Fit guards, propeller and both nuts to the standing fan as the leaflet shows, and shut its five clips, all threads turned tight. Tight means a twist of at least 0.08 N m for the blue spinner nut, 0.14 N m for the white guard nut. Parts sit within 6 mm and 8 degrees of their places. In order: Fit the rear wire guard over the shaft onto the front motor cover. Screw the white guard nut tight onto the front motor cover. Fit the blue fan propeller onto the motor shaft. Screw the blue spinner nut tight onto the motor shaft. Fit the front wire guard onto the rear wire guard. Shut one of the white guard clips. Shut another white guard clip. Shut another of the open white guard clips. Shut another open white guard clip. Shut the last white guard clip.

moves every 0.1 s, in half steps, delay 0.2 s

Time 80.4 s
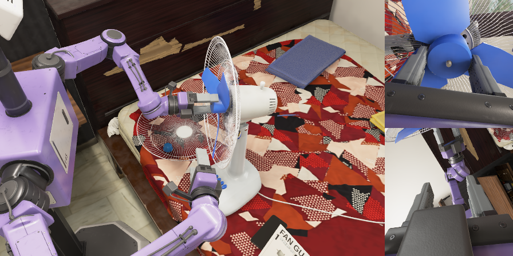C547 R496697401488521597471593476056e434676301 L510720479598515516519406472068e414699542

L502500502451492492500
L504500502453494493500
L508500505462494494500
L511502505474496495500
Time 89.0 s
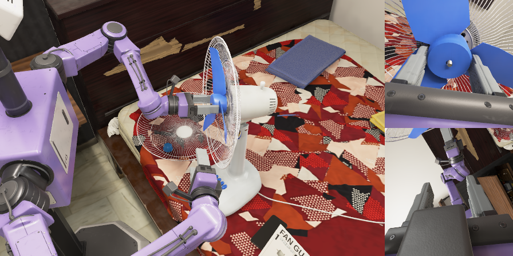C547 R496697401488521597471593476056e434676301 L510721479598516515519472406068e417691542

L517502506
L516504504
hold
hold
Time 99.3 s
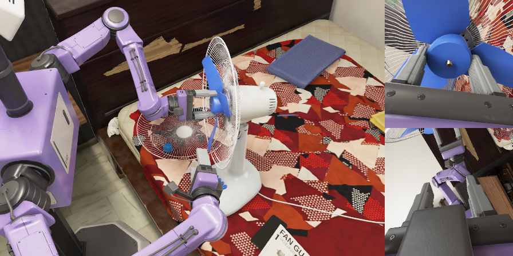C547 R496697401488521597471593476056e434676301 L510720479597516519491593466068e424674536

hold
L506498503
hold
hold
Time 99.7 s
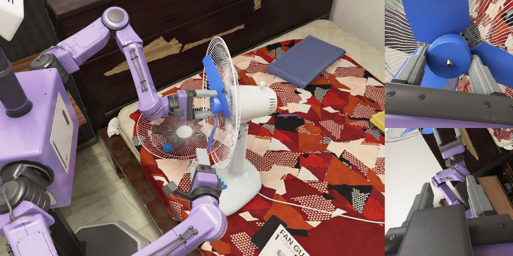C547 R496697401488521597471593476056e434676301 L510720479597516519491595469068e424673536

hold
hold
R492506521500506498500 L494498499498500498500
R485512543500512496500 L486496498494500497500
R476518566499518494500 L480494498482498496500
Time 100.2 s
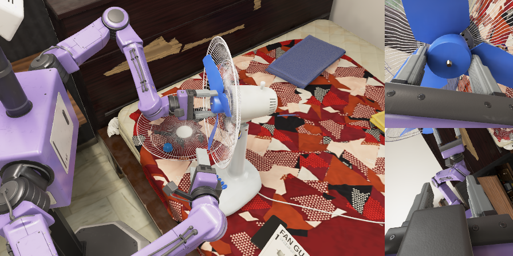C547 R496697401488521597471593476056e434676301 L510720479597515519491595469068e424673536

R471522577497520494500 L478494498471494493500
R467524583497522492500 L476494497461492492500
R467524583497524492500 L478494498457492489500
R467522579497522492500 L480494496453492489500
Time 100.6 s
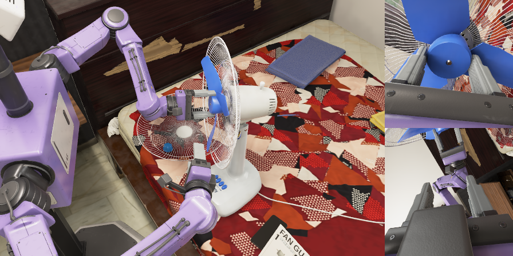C547 R494700409496522598471593478056e434676300 L508720479597516518492592463068e423674537

R472518569497520494500 L480494496453492489500
R479512548498514496500 L480494496453492491500
R487508527 L480494498453492491500e489524511
R493504511500504498500 L480494498453492491500
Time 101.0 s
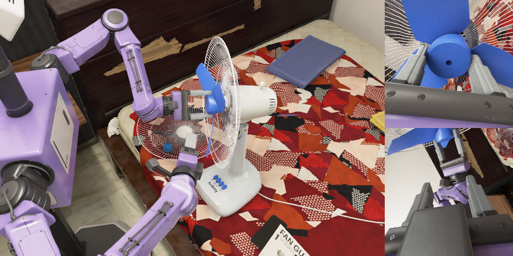C547 R489703422508523597473594480056e435675302 L505720478597516519498581441068e422677538

L480494498453492489500
R498500502 L480494498455492489500
L482494498459494489500
L486496498471496493500
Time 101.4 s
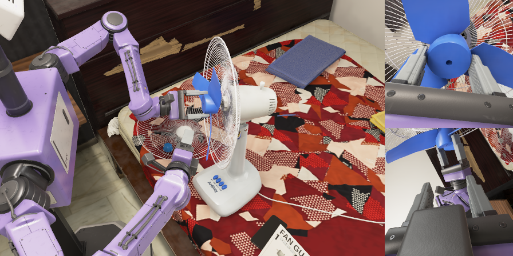C547 R488704425512523597473594480056e437675303 L503719478597516519504566425068e420680540

hold
L496496500492498497500
hold
hold
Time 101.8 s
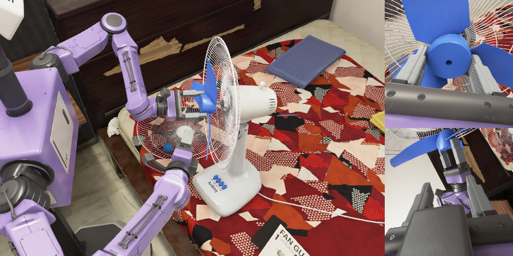C547 R488704425512523597473594481056e437675303 L500719477597516518509548413068e419682541

hold
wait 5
R494518501510502501500 L498498500514502502500
R490536501522502504500 L498498500526504503500
R488558501534504506500 L498496500538506504500
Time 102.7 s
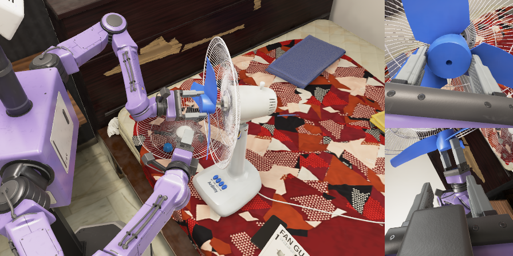C547 R488704425512523597473594480056e437675303 L500719477597516519509547412068e419682541

R488568497539506508500 L498496502542506507500
R489576495543508509500 L500496502543506507500
R489576495543508509500e477616505 L500496502543506507500
R491572495542508507500 L500496502544506505500
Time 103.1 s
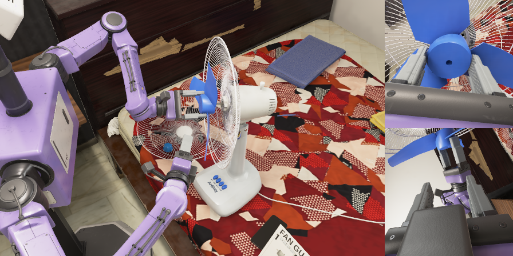C547 R486710426512513598471595491056e436686302 L500719477597516518506558419068e419680541

R491564495538508506500 L500496502540506504500
R494546495 L500496502530504503500
R496528496516504502500
R498512498
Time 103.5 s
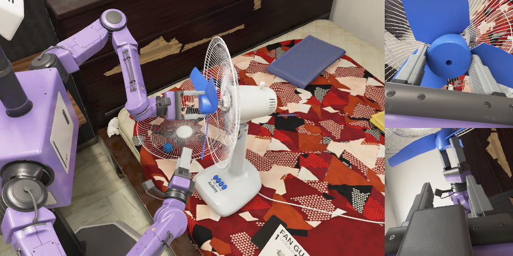C547 R485722425516489598466593515056e433703303 L500719477597516518500577436068e420677540

hold
hold
hold
L500498500487496494500
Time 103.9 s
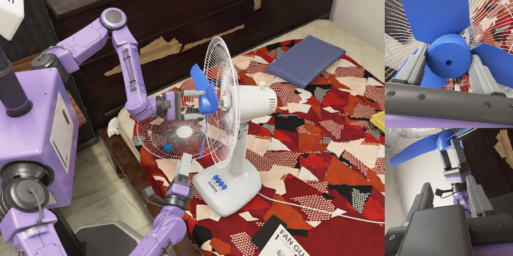C547 R484725424518483597466591522056e432707304 L500719477597516518497581442068e420676539

L500498500475494493500
L500498500463494490500
L500498500457494489500
L500498500455492491500
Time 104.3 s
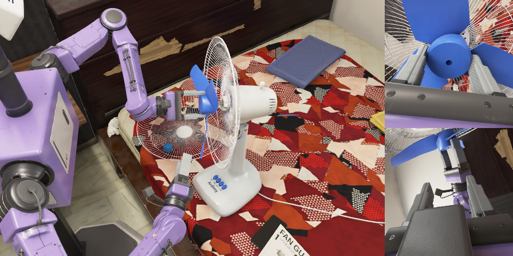C547 R484726424518483597466591522056e432707304 L500719477597516519499578438068e420677539

L500498500455492491500e493526507
L500498500459492491500
L500498500467494492500
L500498502486498496500
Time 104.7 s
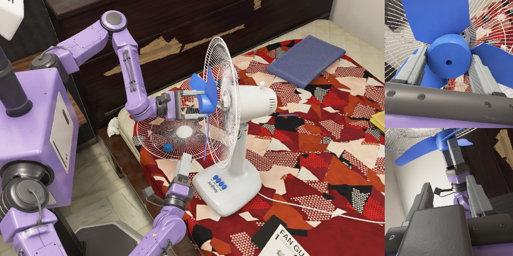C547 R484726424518483597466591522056e432707304 L500719477597516519505562422068e420680540

L500500502506502501500
L500500502526504503500
L500500502538506504500
L498498500543506507500
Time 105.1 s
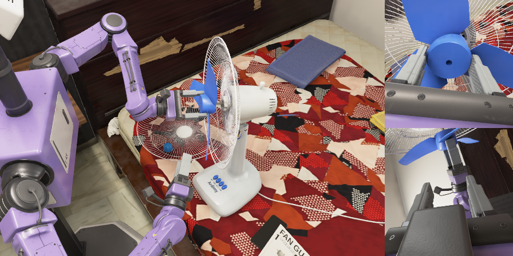C547 R484726424518483597466591522056e432707304 L500719477597516519508551415068e419682541

L498498500545506507500
L498498500545506507500
L498498500542506507500
L500498500530504505500
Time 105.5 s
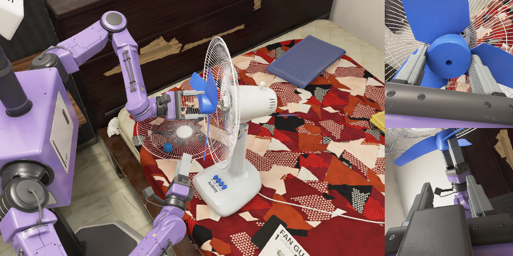C547 R484726424518483597466591522056e432707304 L500719477597515519503569427068e420679540

hold
L500498502
hold
hold
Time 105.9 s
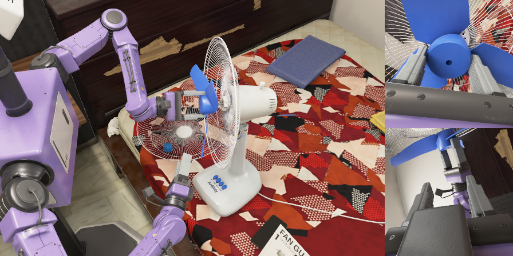C547 R484726424518483597466591522056e432707304 L500719477597515519499581441068e421677539

hold
L508500501510502501500
L518500504518502502500
L532502506518502502500
L540504506
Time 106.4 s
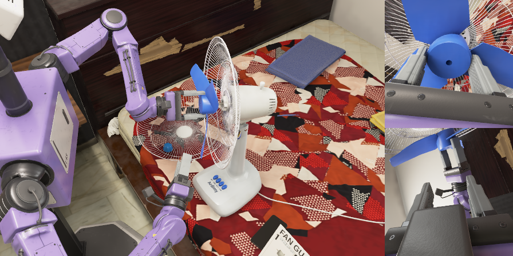C547 R484726424518483597466591522056e432707304 L500719477597516519498582442068e421677539

L542504507
L539504508
L531502508
L524500505
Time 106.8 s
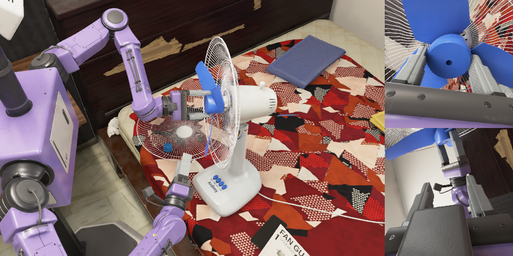C547 R484726424518483597466591522056e432707304 L506720478597516519496586449068e422676538

L518498504
L514498504
L510498503
hold
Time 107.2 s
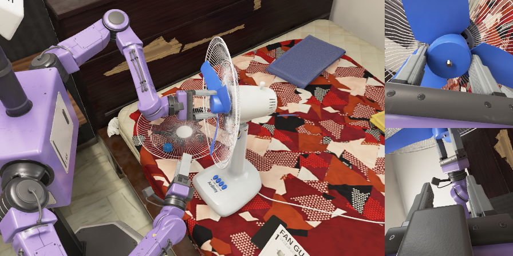C547 R484726424518483597466591522056e432707304 L510720479597516519496586449068e423676537

hold
hold
hold
L504498500502500498513
hold
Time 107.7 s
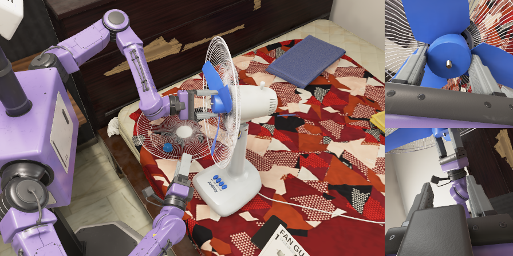C547 R484725424518483597466591522056e432707304 L511721479597516519496586449068e423677537

hold
hold
L498502500
L478498498
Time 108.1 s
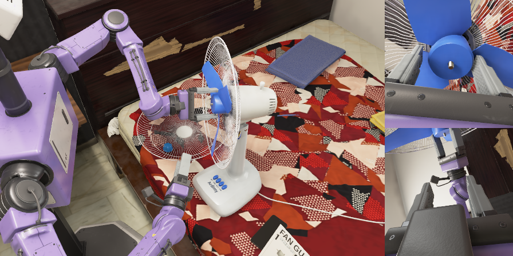C547 R484725424518483597466591522056e432707304 L511720479597515518496586449080e423676537

L456498495500498502500
L436504495497498508500e480500518
L427516504494496517500
L429542520489494529500
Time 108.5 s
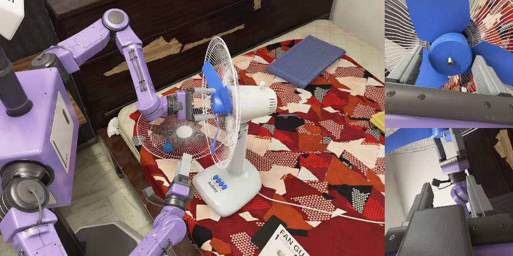C547 R484726424518483597466591522056e432707304 L508720479597516519496586449081e423676538

L436566535484490538500
L442588550479486544500
L445600556477484546500
L447604562477482544500
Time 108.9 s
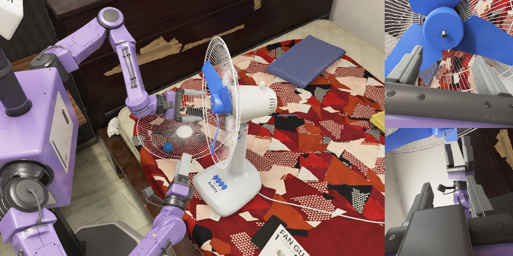C547 R484726424518483597466591522056e432707304 L497726482593531520485581444081e417677542

L448608565475480543500
L448610567473478543500
L448610567473478543500
L448612565471478541500
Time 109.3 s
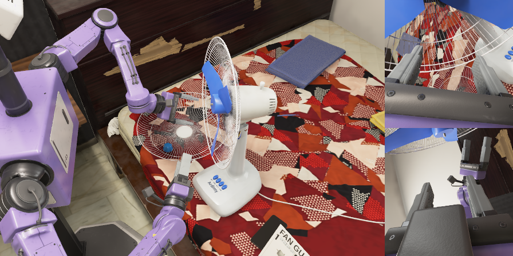C547 R484726424518483597466591522056e432707304 L490740490583551523475571434081e410680547

L448610565471476539500
L448610565471476539500
L448610565471476539500e456524515
L449610563471476539500
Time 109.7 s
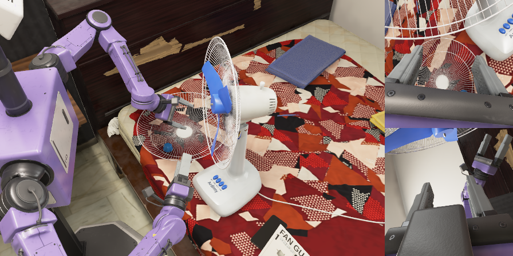C547 R484726424518483597466591522056e432707304 L481759501564573523470551420081e402683550

L447608560470474537500
L447608558470476537500
L447608558470476537500
L448608554469476539500
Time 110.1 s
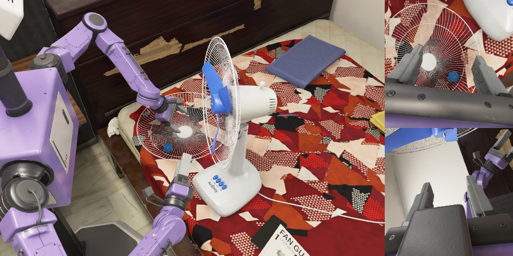C547 R484726424518483597466591522056e432707304 L473776511545587517472532409081e396687552

L448606552469476539500
L448606549469478539500
L449608545471478539500
L449610539471480541500
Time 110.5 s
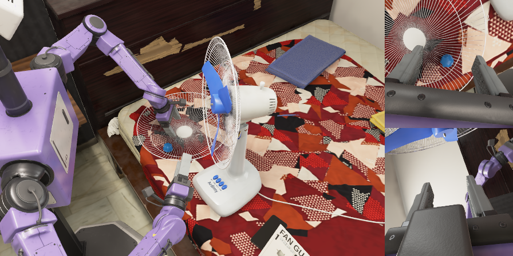C547 R484725424518483597466591522056e432707304 L465793519525597507480512403081e395689552

L452612531473480541500
L460604520478482538500
L469588509484484532500
L482560502
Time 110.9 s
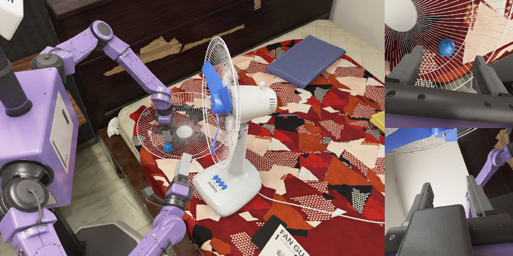C547 R484725424518483597466591522056e432707304 L458808525506600495488496401081e400694550

L490532499497494512500
hold
hold
hold
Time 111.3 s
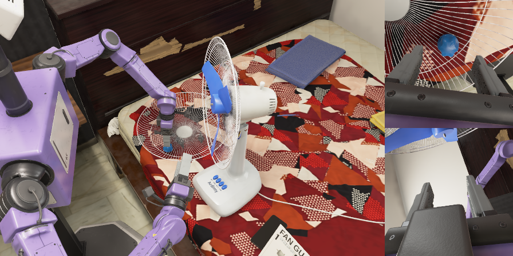C547 R484726424518483597466591522056e432707304 L455819526492599488496488401081e406701546

hold
hold
L498518498500500500478
L494536495
L492548495498500500500
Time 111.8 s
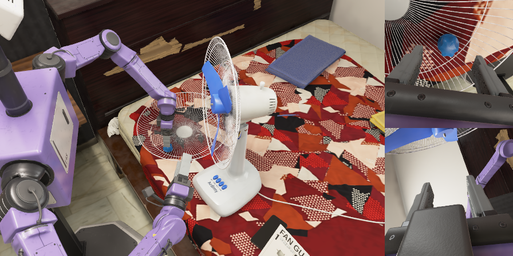C547 R484726424518483597466591522056e432707304 L454820526492599488496488401079e407701546

L494550495
L494546495
L494542495
L496538496
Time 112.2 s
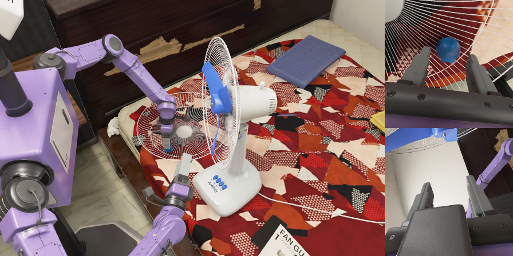C547 R484726424518483597466591522056e432707304 L454827525492599487497487401059e409705543

L498534496
L498524496
hold
hold
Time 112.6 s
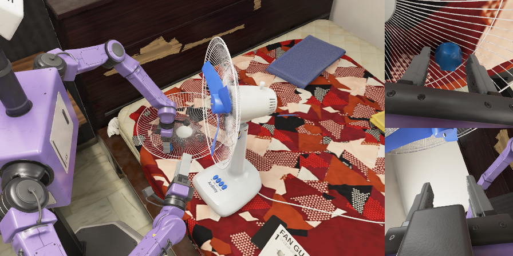C547 R484726424518483597466591522056e432707304 L453833525492599487496487401059e410709541

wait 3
L500502500
hold
L500502500
L500502500
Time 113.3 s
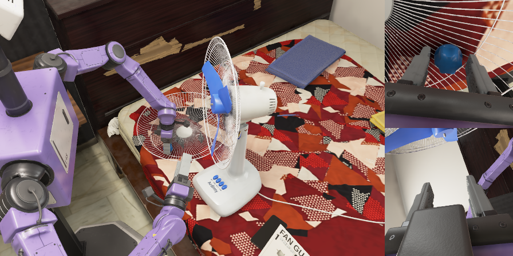C547 R484726424518483597466591522056e432707304 L453834524492599487497487401058e410710540

hold
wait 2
L500500500500500500497
hold
L500500500500500500497
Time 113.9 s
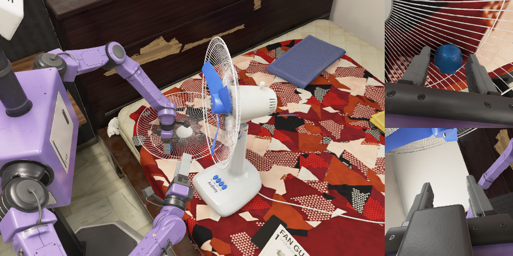C547 R484726424518483597466591522056e432707304 L453834524492599487497487401059e411711540

hold
L500500500502500500497
hold
L500500500500500500497
